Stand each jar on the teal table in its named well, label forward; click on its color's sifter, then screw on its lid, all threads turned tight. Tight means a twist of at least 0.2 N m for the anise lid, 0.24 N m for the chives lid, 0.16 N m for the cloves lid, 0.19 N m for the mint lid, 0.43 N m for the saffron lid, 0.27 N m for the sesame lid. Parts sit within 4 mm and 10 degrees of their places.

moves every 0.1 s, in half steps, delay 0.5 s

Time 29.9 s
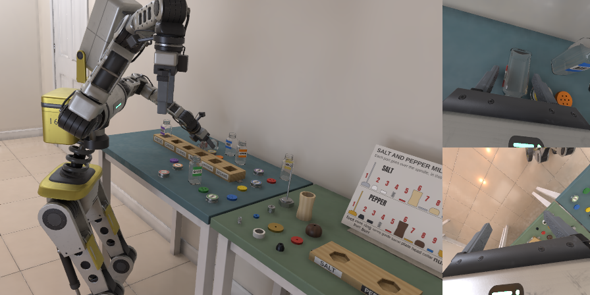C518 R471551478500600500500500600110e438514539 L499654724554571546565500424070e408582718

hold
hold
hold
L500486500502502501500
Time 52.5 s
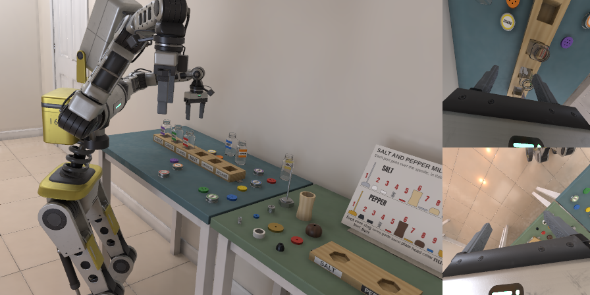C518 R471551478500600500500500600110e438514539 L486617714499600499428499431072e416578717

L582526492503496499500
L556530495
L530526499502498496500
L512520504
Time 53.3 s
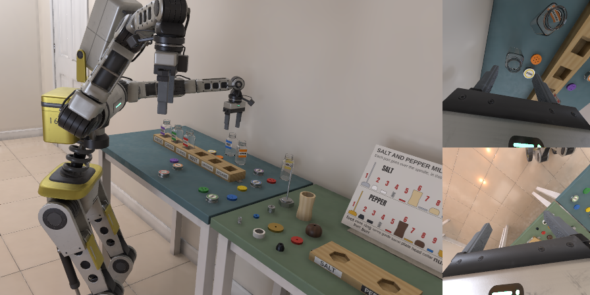C518 R472551478500600500500500600110e438514539 L526625709499600499434499425072e457578694

hold
hold
L500510500
L500524500500502500500
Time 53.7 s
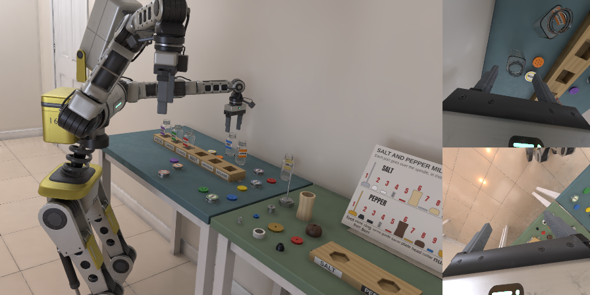C518 R471551478500600500500500600110e438514539 L527627710500600500434500425072e457578694

L499542502
L499558502
L500566500
L501564498
L501548498
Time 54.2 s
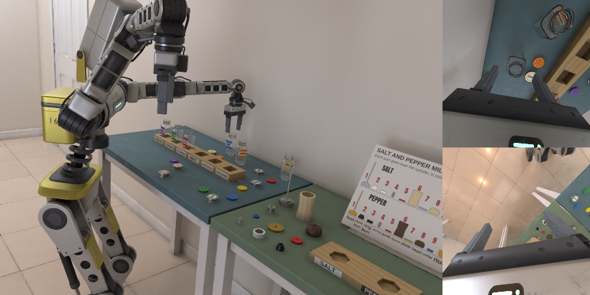C518 R471551478500600500500500600110e438514539 L527628710500600500434500425072e457580694

L500528500
L500512500
hold
hold
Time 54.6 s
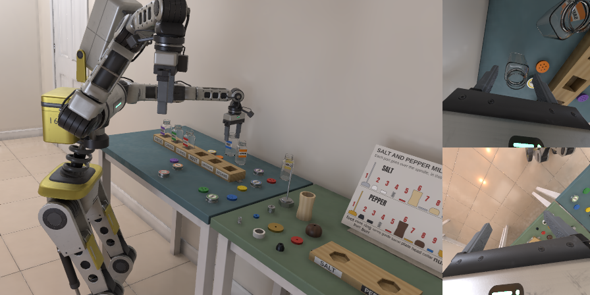C518 R471551478500600500500500600110e438514539 L527641710500600500433500426072e457586693

L500500500500500500464
hold
hold
hold
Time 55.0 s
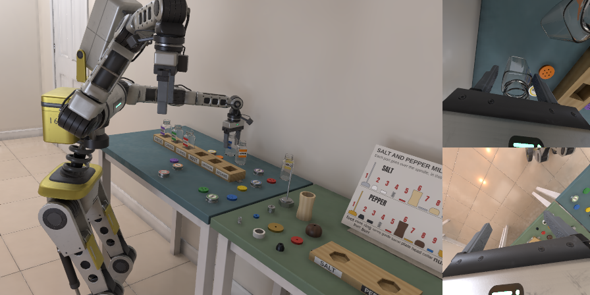C518 R471551478500600500500500600110e438514539 L527647710500600500433500426072e457587693

hold
hold
L499484497
L495470493500502500500
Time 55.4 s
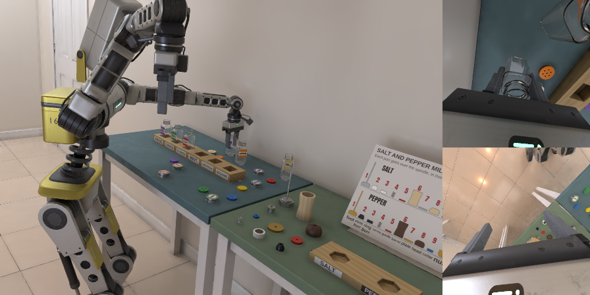C518 R471551478500600500500500600110e438514539 L527647710500600500433500426046e457587693

L477458479500504500500
L457454465500504500500
L442456451500506500500
L427466436499508502500
L417472429499508502500
L411474424499508502500
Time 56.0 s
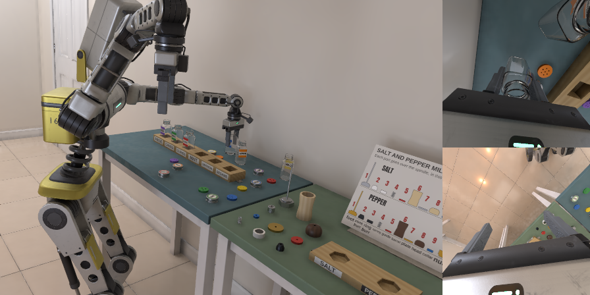C518 R472551478500600500500500600110e438514539 L526643709500600500432500426046e453586697

L413476425499510502500
L427486436497508501500
L447498453497506501500
L469508473
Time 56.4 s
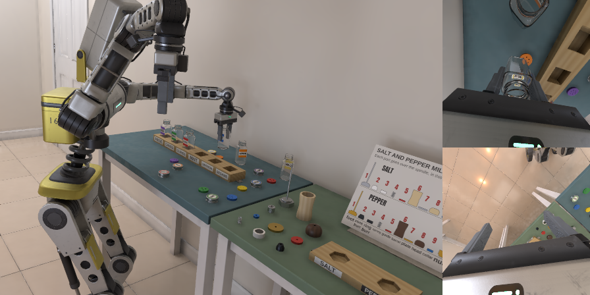C518 R471551478500600500500500600110e438514539 L512634697500600501429501430046e439584708

L484510487
L494510495
L499506497
hold
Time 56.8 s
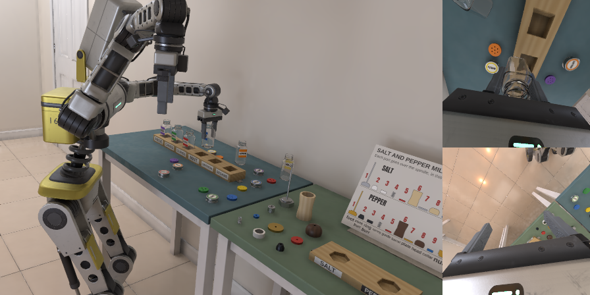C518 R471551478500600500500500600110e438514539 L495630682501600500424501435046e429582713

L500500500
L500500500
hold
hold
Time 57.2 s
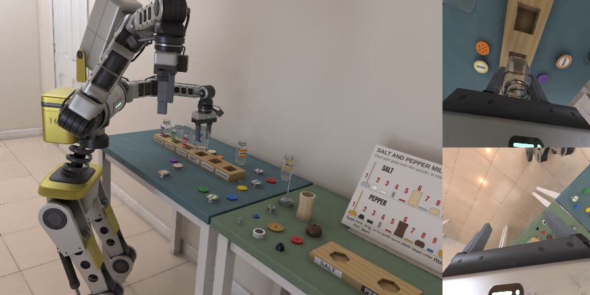C518 R471551478500600500500500600110e438514539 L491632679500600500424500435046e428583713

L500512500
L500526500
L500538500
L501544498
L500540500
L500532500
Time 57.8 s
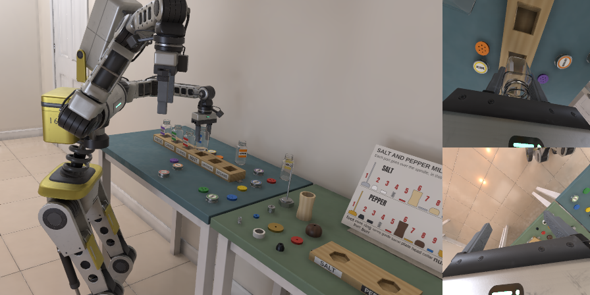C518 R471551478500600500500500600110e438514539 L492633679500600500424500435046e428583713

L500516500
L500504500
hold
hold
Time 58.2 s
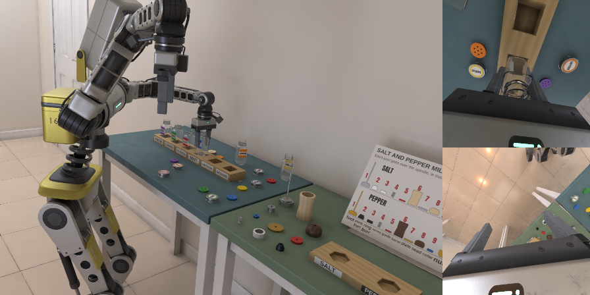C518 R471551478500600500500500600110e438514539 L492642679500600500424500435046e428585713

L500500500500500500518
hold
hold
hold
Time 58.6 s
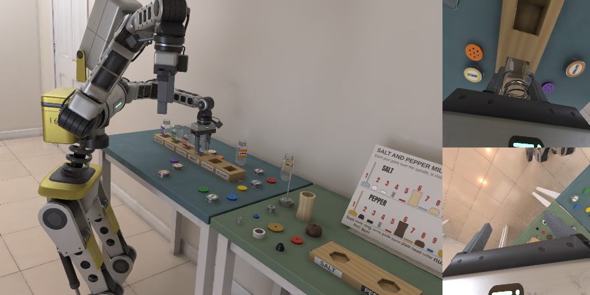C518 R471551478500600500500500600110e438514539 L492645679500600500424500435046e428586713

L500494500
L500480500
L500456500
L500430500
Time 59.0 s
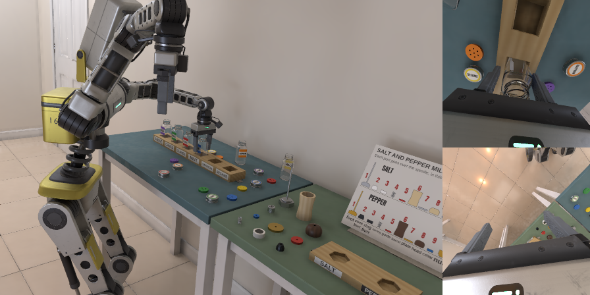C518 R471551478500600500500500600110e438514539 L492645679500600500424500435064e428586713

L502416492
L502412479e521474495
L502434456
L505472428
L507506405
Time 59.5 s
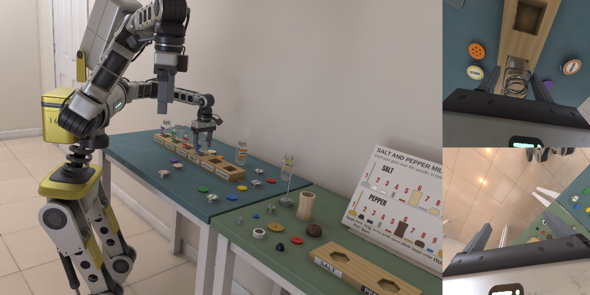C518 R471551478500600500500500600110e438514539 L492638679500600500424500435064e428584713

L509524393
L509532388
L508534386
L508536386500500500500
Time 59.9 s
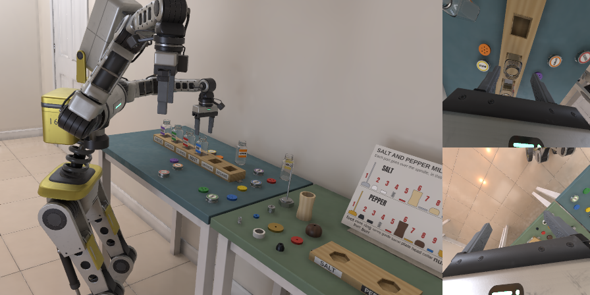C518 R471551478500600500500500600110e438514539 L492622672500600500424500435064e434580711

L507536387
L509536388
L509536388
L508536390e550512418
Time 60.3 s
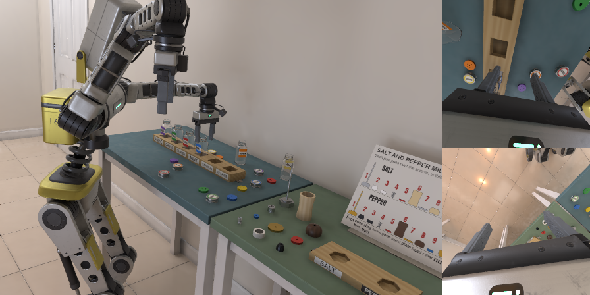C518 R471551478500600500500500600110e438514539 L494627648500600500424500435064e450584700

L507536396e542512416
L507534414
L505534442
L501530467
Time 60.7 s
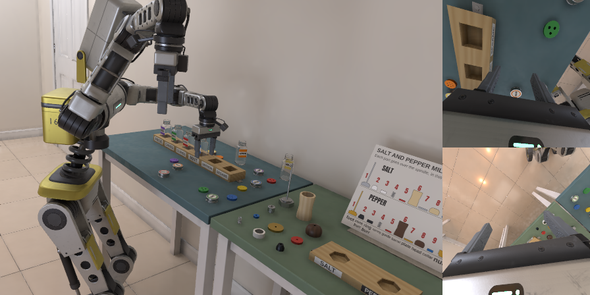C518 R471551478500600500500500600110e438514539 L496635623500600500424500435064e464589683

L501520485
L501512494
L500508500
hold
